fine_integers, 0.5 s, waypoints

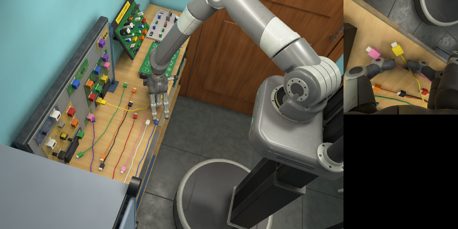R 558 -176 805, -1 3 -100, -53 85 3, 24, tips 0 -24 156, 30 121 161, 0 23 160, -30 126 156. Base. Camera 341 651 1946, 8 -56 -83, -94 -31 11
55838,-17552,80511,8595,-30167,-524,2415,0,-2421,15647,3034,12054,16073,0,2324,16003,-3034,12616,15562,0,0,0

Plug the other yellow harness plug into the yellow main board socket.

55550,-17489,82710,8705,-30096,-393,2562,0,-2615,15944,3034,12531,15692,0,2375,16017,-3034,12459,15621,-4,0,1
